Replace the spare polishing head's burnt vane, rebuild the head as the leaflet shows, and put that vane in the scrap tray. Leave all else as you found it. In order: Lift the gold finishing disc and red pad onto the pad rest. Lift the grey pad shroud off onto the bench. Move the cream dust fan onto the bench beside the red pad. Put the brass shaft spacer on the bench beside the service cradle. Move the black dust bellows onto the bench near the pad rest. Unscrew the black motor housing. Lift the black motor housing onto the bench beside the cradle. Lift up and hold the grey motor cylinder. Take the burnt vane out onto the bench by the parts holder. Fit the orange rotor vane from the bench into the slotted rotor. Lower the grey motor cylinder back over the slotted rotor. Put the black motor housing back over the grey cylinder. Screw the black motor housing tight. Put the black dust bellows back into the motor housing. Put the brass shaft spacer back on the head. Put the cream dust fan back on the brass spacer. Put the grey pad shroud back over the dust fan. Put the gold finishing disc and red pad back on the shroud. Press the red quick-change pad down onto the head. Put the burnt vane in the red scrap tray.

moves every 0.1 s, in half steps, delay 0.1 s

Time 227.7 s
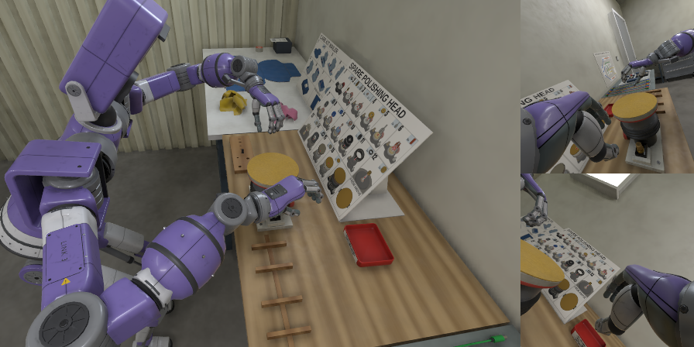C541 R528635373558577527562437547040t515519625i521574625m504574625r488575622e438617290 L506632453507591459432534565037t515479624i521427625m504427625r488426622e427621523

R488508517481478524500t500502500i500499500r500499500e525484513
R488508517490472517500
R490504515499466510500 L500500500
R491502511503462506500
R491500511506462503500 L500500498499504496500
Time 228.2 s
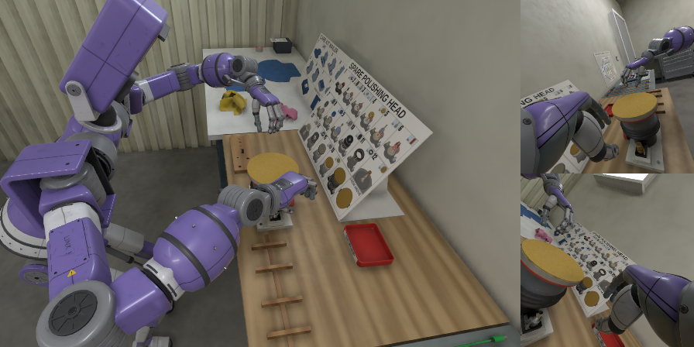C541 R524637377539587530557452567038t515520625i521573625m504574625r488574622e442613292 L506632453507591459432534565037t515479624i521427625m504427625r488426622e427621523

R490502513508460501500 L501502494495512491500
R490502515510460501500 L499506488494520487500
R490500517510460503500 L500506484492526483500
R488500519508460503500 L500506480491532479500
R487498521508460501500 L500506480489534476500
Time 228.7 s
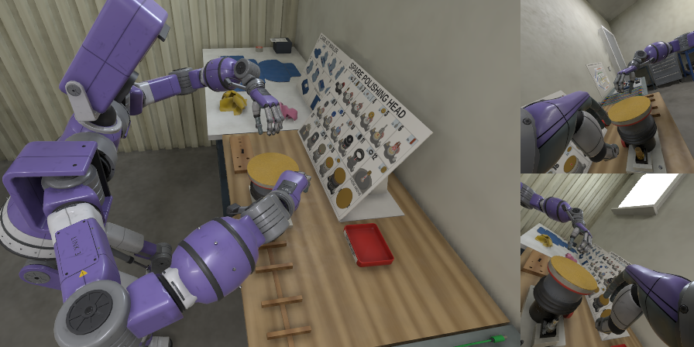C541 R521637382524585547532448579038t515520625i521573625m504574625r488574622e446616294 L506633450509588453447544572037t515479624i521427625m504427625r488426622e428625522

R488498519510460501500 L500508480489532478500
R490500519508460503500 L498508482489532478500
R490500519508460503500 L498508480489532478500
R489500521508462503500 L502506482490528481500
R490500519508462503500 L503508474494522487500
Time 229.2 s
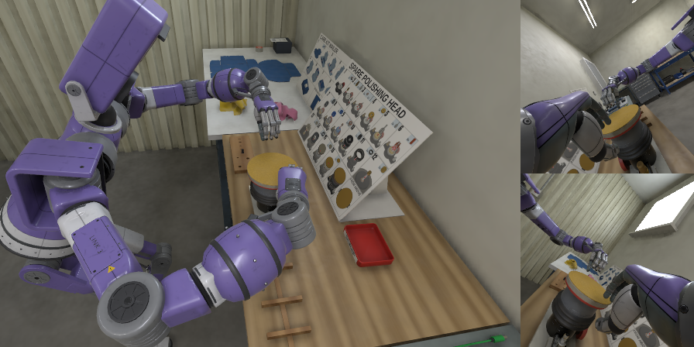C541 R518637386506582557507443582038t515520625i521573625m504574625r488574622e455621301 L506634445511581443476558578037t515479624i521427625m504427625r488426622e434633517

R492502519506466501500e541528545 L505512460497510494500e523506481
R491504523506474501500e533530540 L506512450
R490508529502486502500e522530531 L508512453
R493506527e512518518 L506508467
R496504520e505512509 L502506480
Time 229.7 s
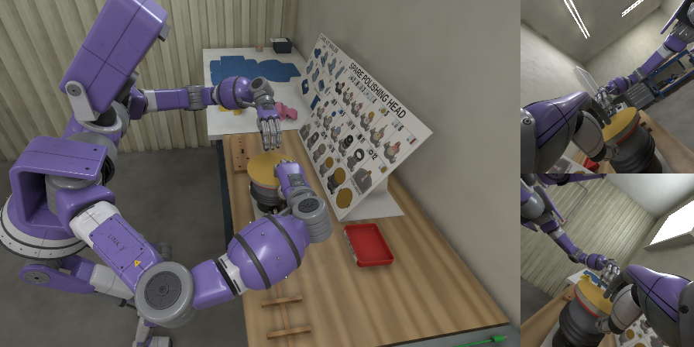C541 R515637393490579561487438578038t515520625i521573625m504574625r488574622e463628310 L508637434510579439487562578037t515479624i521427625m504427625r488426622e439636511

L501502492
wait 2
R500500500
hold
R500500504 L500500496
R499500512 L503498488
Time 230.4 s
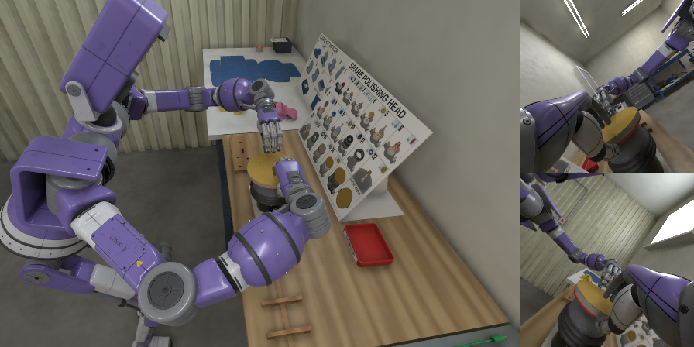C541 R514638395490579561487438578038t515520625i521573625m504574625r488574622e464629311 L508638432510579439487562578037t515479624i521427625m504427625r488426622e440637510

R498500518 L504498482502502500500
R498500520 L504500482
R496500518 L502502482
R496500516 L502502484
R496502516t500501499m500499500 L502504484
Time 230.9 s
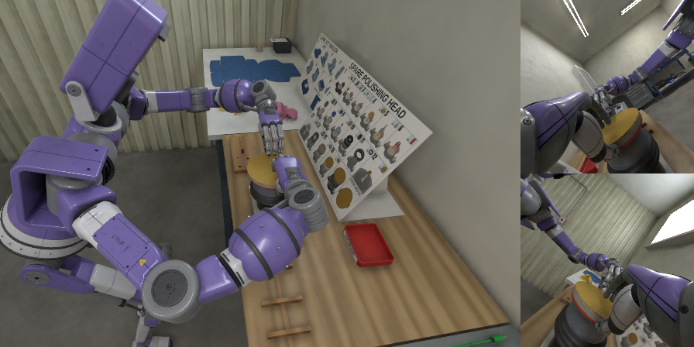C541 R514638399490579561487439578039t515519625i521573625m504574625r488574622e465630313 L509638429510579440488561578038t515480624i521427625m504427625r488426622e442637508

R498508516502498500500 L502508484
R498512516t501506499 L502512484t500495500
R498516516t501509500 L502516484t500493500
R498518516t501511500 L502520484t500491500
R498522516t502513500 L504522482t501490500
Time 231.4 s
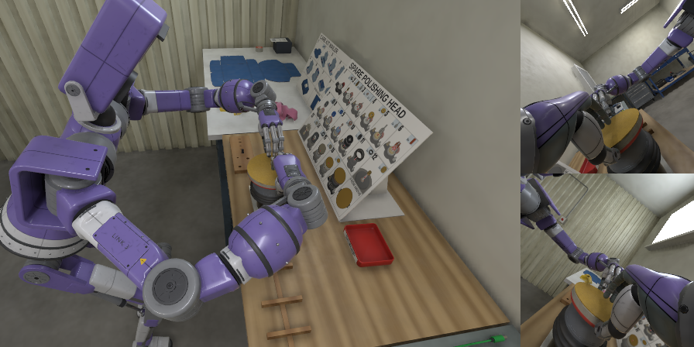C541 R513638400490579560487439578046t514513624i521573625m504573625r488574622e466630313 L509638427510580441487560579044t514486624i521427625m504427625r488426622e443636508

R498522516t502515500 L504522484t501489500
R498524516t502516499 L504524484t501488500
R498524516t502516499 L504526482t501487500
R498524518t502517499 Lt501486500
Rt503517499 Lt501486500
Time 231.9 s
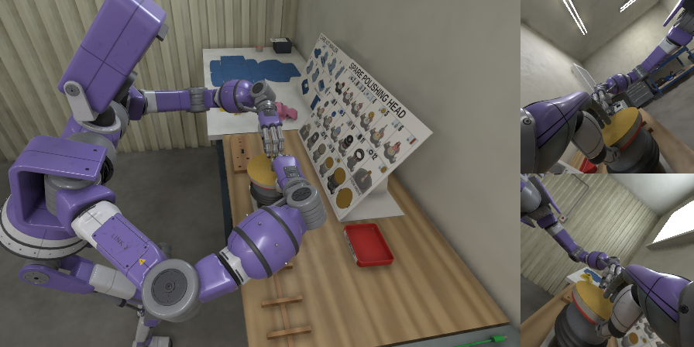C541 R513638400491580560487440579042t514516624i521573625m504573625r488574622e465630313 L509638427511580441487560579042t515484624i521427625m504427625r488426622e443636508

Rt503517499 Lt501486500
Rt503518499 L504522480494502501500t501485500
R498516518 L504520482t501485500
R498510516t503518499 L502514484t501484499
R499506512t503519499 L501508488
R499502510t503519498 L501504490
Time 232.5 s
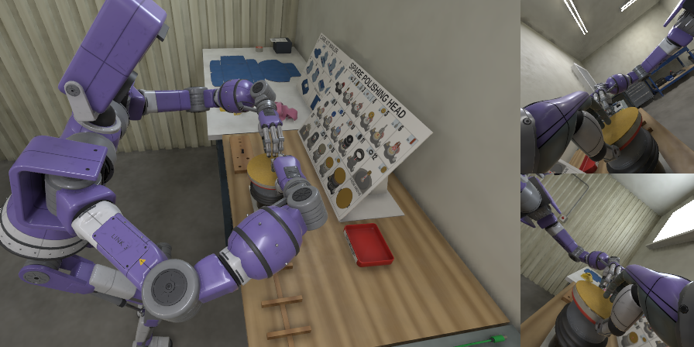C541 R514638399491580559487440579041t515517625i521573625m504573625r488574622e465630313 L509638428510580441487559579040t515482625i521427625m504427625r488426622e442636508

R499500508 L501500492t501484498
R499498508t503519497 L501500494t501483498
R497496506 L501498494
R497496506t502519496
R497496508t501518496 L499496492t502482497
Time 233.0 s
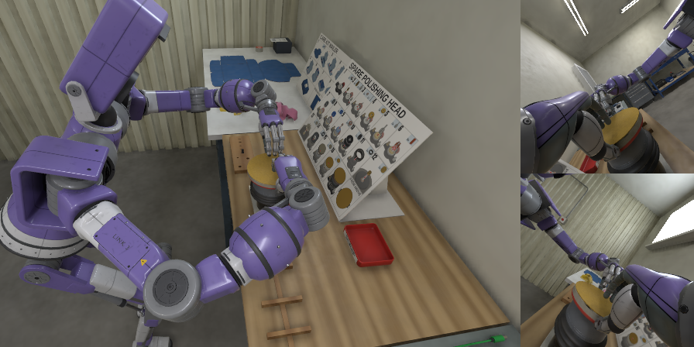C541 R514638399490579560487439578038t516520625i521573625m504573625r488574622e465630313 L509638429510580440487560579040t515482626i521427625m504427625r488426622e442637508

R497496508 Lt502482496
Lt502481496
Rt500518496
Rt500518495 Lt502481496
R497498506 L497498494
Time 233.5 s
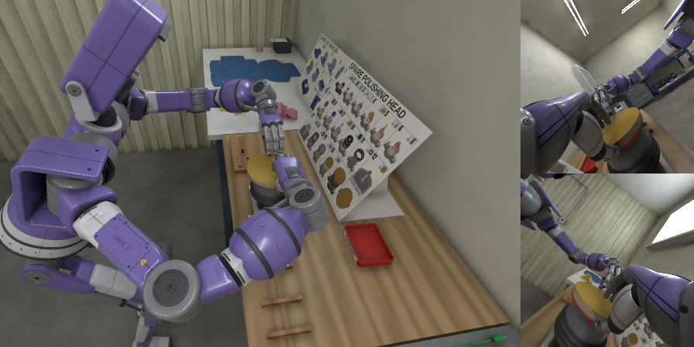C541 R514638399490579560487439578039t516519625i521573625m504573625r488574622e465630313 L509638429510580440487561579039t515481625i521427625m504427625r488426622e442637508

R498500502t500519495e498496498 L496502498t502481495
R500502496 L498502502
R501500490 L497500508
R501496478 L493496523
R501490460t501512497 L487494543t501489497e479492524
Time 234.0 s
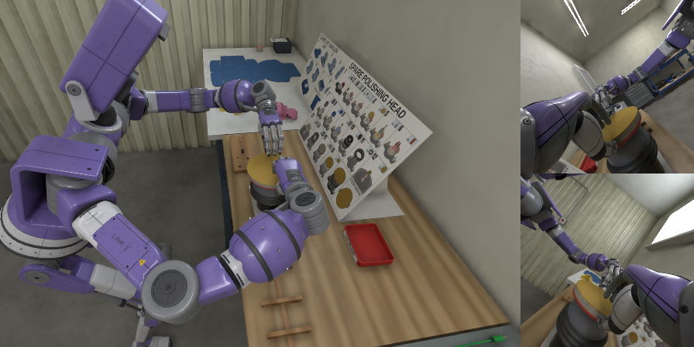C541 R514638397489579561487438578030t515528623i521573625m504573625r488574622e465630313 L509638430510579440487561578030t516472623i521427625m504427625r488426622e441637509

R491488440498504500500t500504499 L478498566506498501500t500496499
R475486422494514499500t499489503 L464504582520494504500t499511503
R456482412492520501500t499485504 L451508591528490505500t498515504
R447480409492522501500t500486503 L444510592530490506500t499514503
R446480413492522501500t500492501 L452512581527492507500
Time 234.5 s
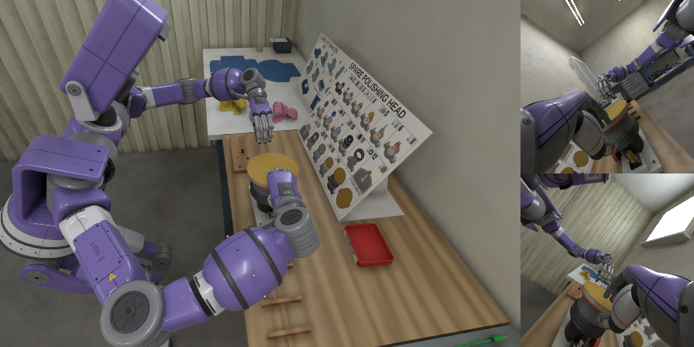C541 R510635382495581559493441580030t515528623i521573625m504573625r488574622e454627301 L502639447510585449483552584030t516472623i521427625m504427625r488426622e431633519

R448480417490522501500 L464510562521494507500t500503500e458470529
R446480413490522501500 L477508541516496504500
R446480415492520501500 L488502519
R446480415492520501500
R448482417492520501500e396452477
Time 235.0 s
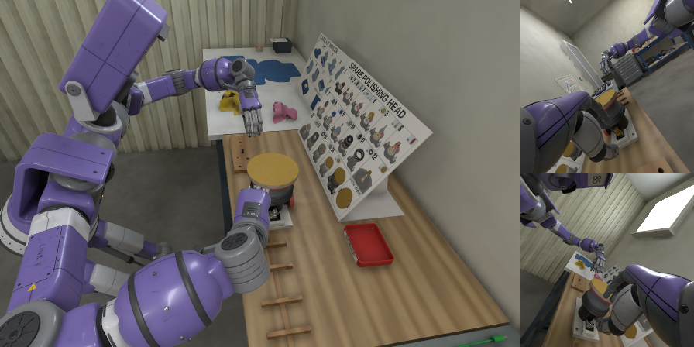C541 R495630357507585552512448585038t515521624i521573625m504573625r488574622e428615286 L493641462510593464477537590038t515479624i521427625m504427625r488426622e421627526

R453484426492518501500e411458489
R463486443494514501500e432470496
R476492465496510501500e456484499
R490496483e482496500
Re498500500
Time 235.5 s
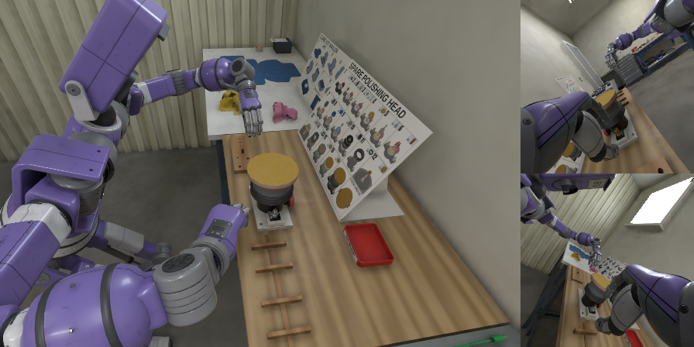C541 R486626342513588546523452585038t515520624i521573625m504573625r488574622e407606283 L493641462510593464477537590038t515479624i521427625m504427625r488426622e421627526

hold
hold
L500500500
Lt500501501i500498501m500501500
Lt500508502i499490502m501509496r500505498
Lt500519501i497479501m501522480r501520486
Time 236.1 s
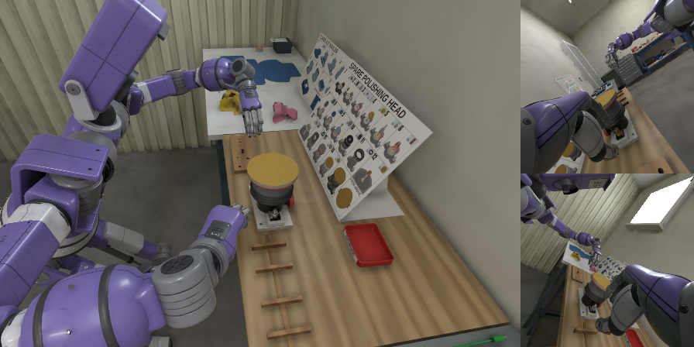C541 R485626342513588546523452585038t515520624i521573625m504573625r488574622e406606283 L493641462509593464477537590039t515480625i521425626m504427625r488426622e421627526

Lt500527499i495474498m502528461r502531467
Lt500525497i495478496m502519456r502527453
Li497488497m501507471r502512461
Lm500501490r501502478
Lm500500497r500500492
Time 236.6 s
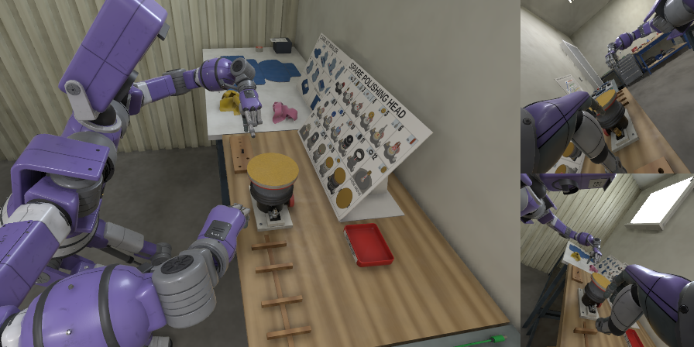C541 R485626342513588546523452585038t515520624i521573625m504573625r488574622e406606283 L493641462510593464477537590069t515510624i515395624m506456578r490460574e421627526

Lr500500497
L499504508502500502500t500491502i500509502
L493512523505500507500t500485502i500515502
L489524543511500511500t500485499i500516497
L483542558516500516500t500489496i500511493
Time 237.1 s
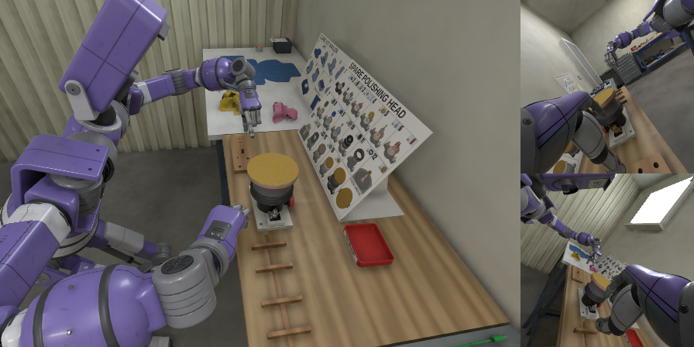C541 R485626342513588546523452585038t515520624i521573625m504573625r488574622e406606283 L492643465507594466476534591055t515501625i515406626m506456575r490460566e420627526

L482558560520500521500t500491490i500510486
L485574555523498523500t501489484i501511486
L489584541523498523500t501491486i501511489
L495590528522500521500t501489491i502510495
L496586518520500521500t500489497i501509499
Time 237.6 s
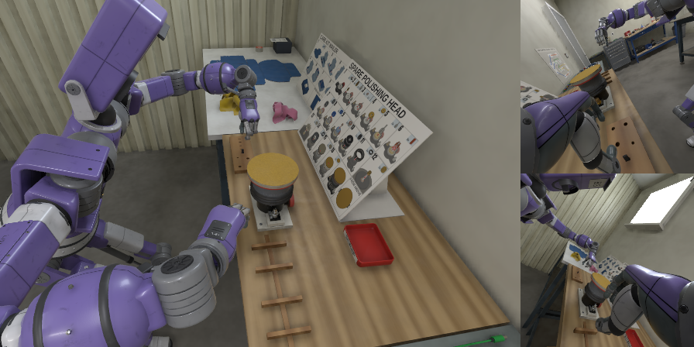C541 R485626342513588546523452585038t515520624i521573625m504573625r488574622e406606283 L488660479489598484471513595029t516484608i516425608m506456575r490460566e419628526

L499568508516500516500t501489499i501512500
L500548502511500509500t501491499i500505500e515504494
L502524500t501494500i501505500
L502508500502500500500t500496500i500503500
L500502500t499503500i500503499
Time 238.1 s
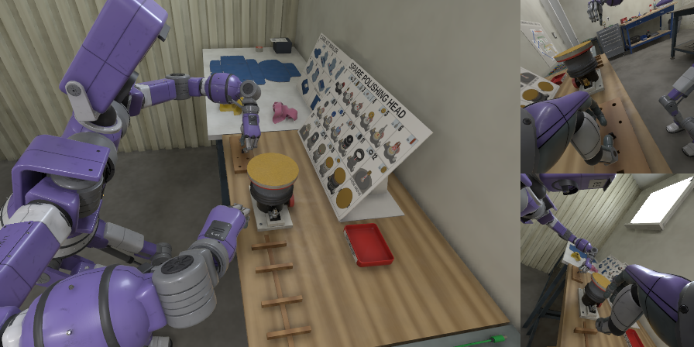C541 R485626342513588546523452585038t515520624i521573625m504573625r488574622e406606283 L488673481480598493470501595009t518470606i518436608m506456575r490460566e422631524

Lt500497497i501510496m500500498r500500498
Lt500499500i500501500m500500499r500501500
Lt501497500m500500501r500500501
Lt500501501i499498502m500500501r500500501
Lt500499501i500499501
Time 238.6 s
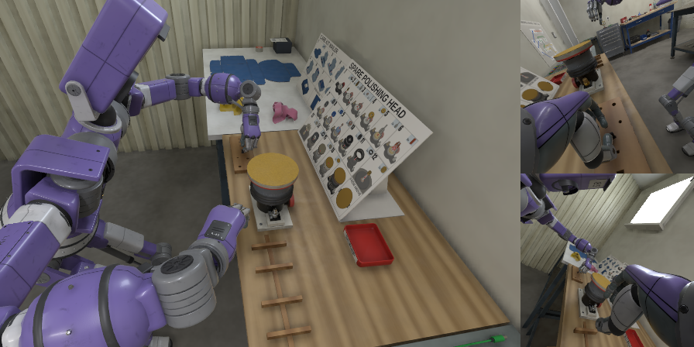C541 R485626342513588546523452585038t515520624i521573625m504573625r488574622e406606283 L488674481480598493470500596005t517468606i518440607m506456574r490460566e422631524

Li500499500
Li500499500
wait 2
L500510502
L500518502500498498500
L500522502
L500516500
L500510500
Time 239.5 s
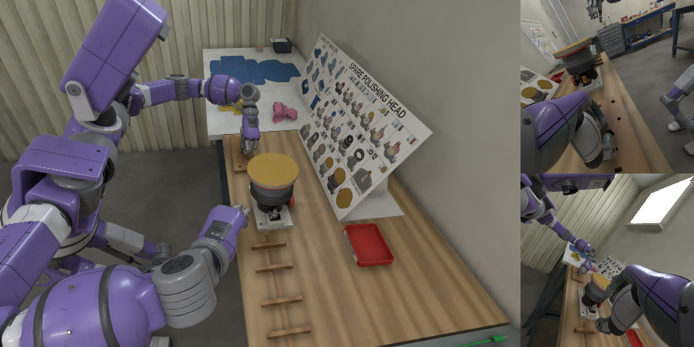C541 R485626342513588546523452585038t515520624i521573625m504573625r488574622e406606283 L488677481481598493470500595005t517468607i518439608m506456574r490460566e422632524

hold
hold
Lt500497499i500503500
Lt500495499i500505500
hold
Lt500497500i501505500
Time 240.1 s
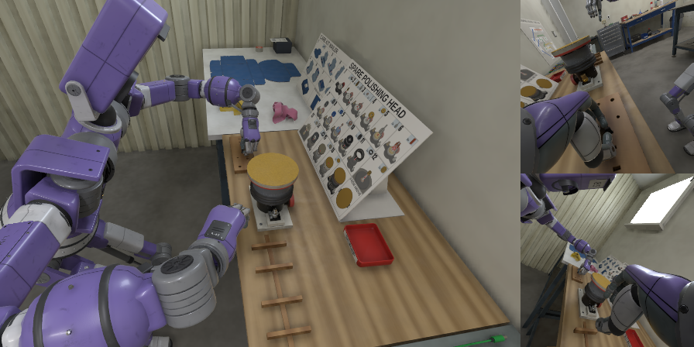C541 R485626342513588546523452585038t515520624i521573625m504573625r488574622e406606283 L488678481481598493470500595001t517465606i518441608m506457574r490460566e422632524

Li501505500
Li501505499
Lt500498500
Lt500501499i500501499
Lt500498498i500503498m500500498r500500498
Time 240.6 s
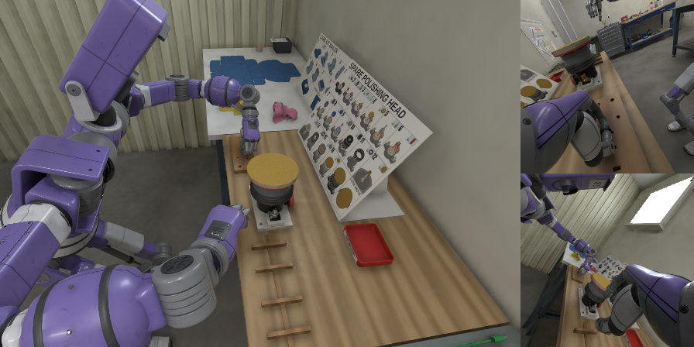C541 R485626342513588546523452585038t515520624i521573625m504573625r488574622e406606283 L488678481481598493470500595000t517463607i519447608m506457574r490460566e422632524

Lm500500497r500500497
Lt501497499i501504499m500500497r500500497
Lt501497499m500500497r500500497
Lm500500497r500500497
L500500500m500500497r500500497
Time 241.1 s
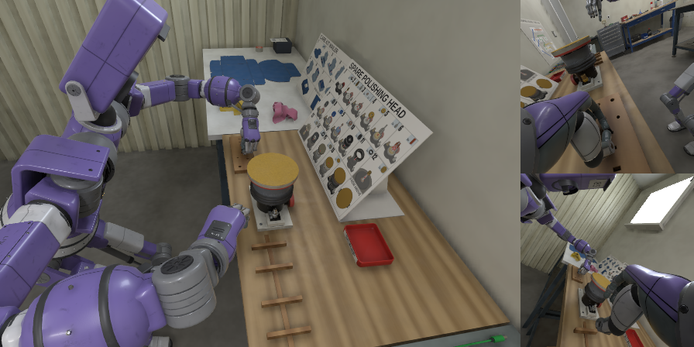C541 R485626342513588546523452585038t515520624i521573625m504573625r488574622e406606283 L488678481481598493470500595000t518462606i520448608m506457571r490460563e422632524

Lm500500497r500500497
Li500503498m500500497
L500496500m500500497r500499498
L500492500
L500484500
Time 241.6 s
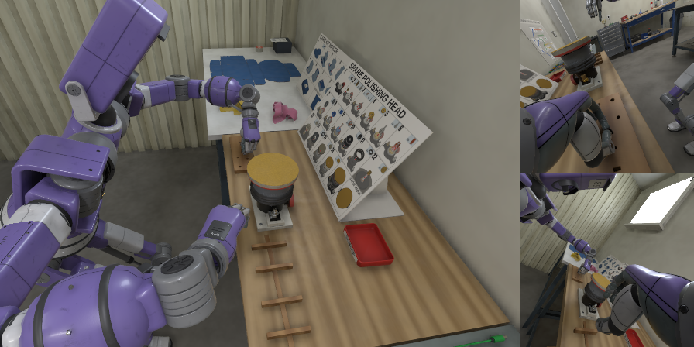C541 R485626342513588546523452585038t515520624i521573625m504573625r488574622e406606283 L488678481481598493470500595000t518462606i519448608m506456566r490459559e422632524

L500476500m500499499r500499499
L500462500
L500452500
L500460500
L502476500
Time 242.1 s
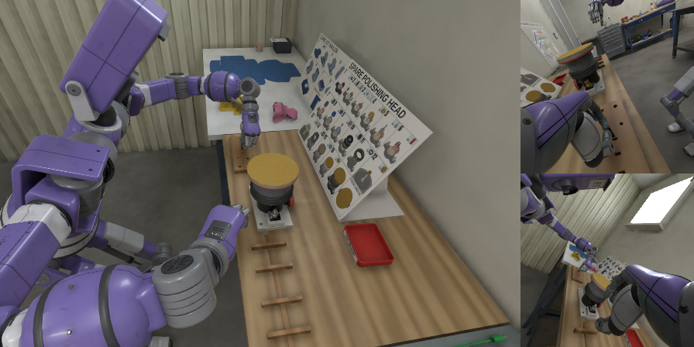C541 R485626342513588546523452585038t515520624i521573625m504573625r488574622e406606283 L488670481481598493469500595000t518462606i519448608m506456564r490458557e422630525

hold
L500498500
hold
hold
hold
L500472500
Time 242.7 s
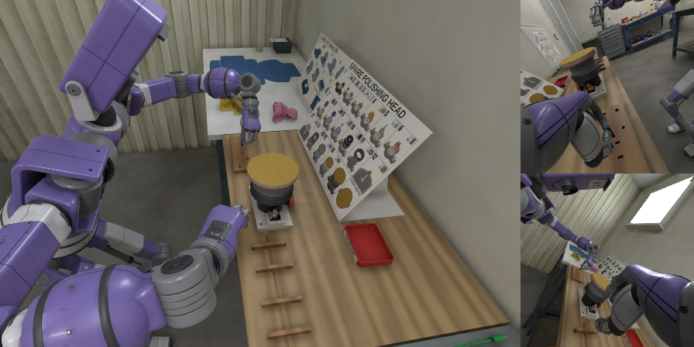C541 R485626342513588546523452585038t515520624i521573625m504573625r488574622e406606283 L488667481481598493470500595000t518462606i519448608m506456564r490458557e422629525

L500440500
R500500500 L500410500
L500394500e516456498
L500384500
L500386500
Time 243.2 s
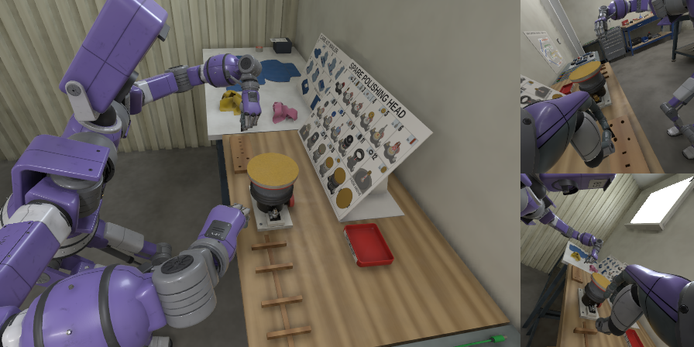C541 R485626342513588546523452585038t515520624i521573625m504573625r488574622e406606283 L488651481481598493470500595000t518462606i519448608m506456564r490458557e424623525

L500412500
L500436500
L500464500
L500480500
hold
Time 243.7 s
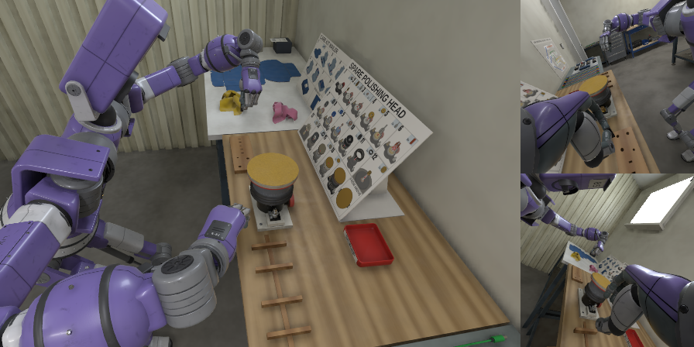C541 R485626342513588546523452585038t515520624i521573625m504573625r488574622e406606283 L488630481481598493469500595000t518462606i519448608m506456564r490458557e429615523

hold
hold
B500499500
B501496500
B502492500
B503488500
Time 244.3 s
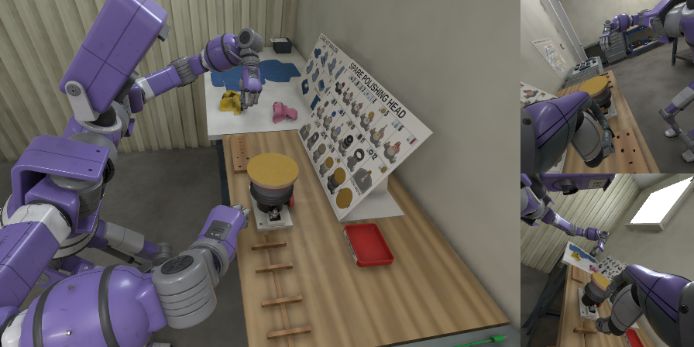C541 R486626341513588546523453585038t515520624i521573625m504573625r488574622e407606282 L488629480481598493469501595000t518462606i519448608m506456564r490458557e429615522

B504483500
B506479500
B507476500
B507473500
B508469500
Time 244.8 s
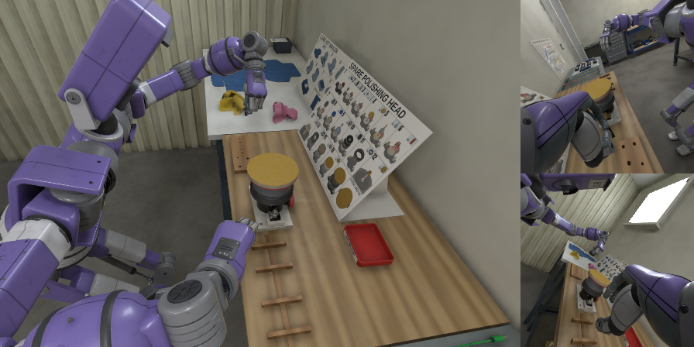C541 R490626332513588546523452585038t515520624i521573625m504573625r488574622e410606274 L492629471481598493469500595000t518462606i519448608m506456564r490458557e433615514

B509466500
B509464500
Lt500497499i500504498 B509462500
B510462500
B511460500
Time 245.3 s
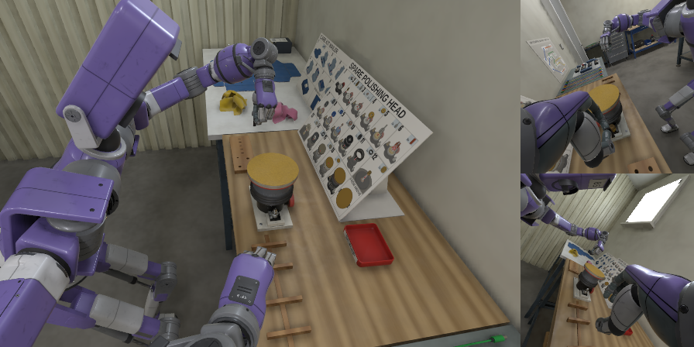C541 R498626315513588546523453585038t515520624i521573625m504573625r488574622e418606257 L500629454481598493469501595000t518462606i519448608m506456564r490458557e440615497

B511460500
B510459500
B510460500
B510462500
B510462500
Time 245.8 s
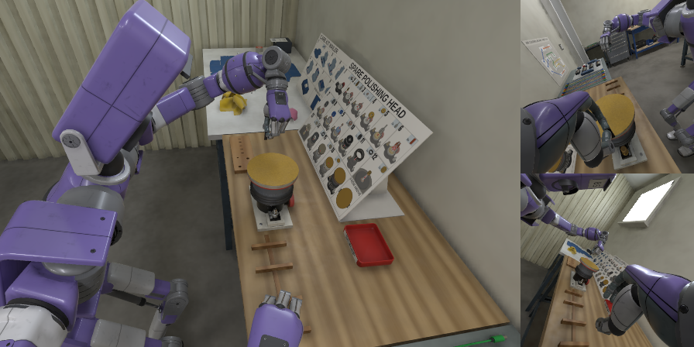C541 R506626295513588546523452585038t515520624i521573625m504573625r488574622e426606238 L509629434481598493470500595000t517462606i519448608m506456564r490458557e449615478

B509464500
B509466500
B508470500
B507474500
B506476500
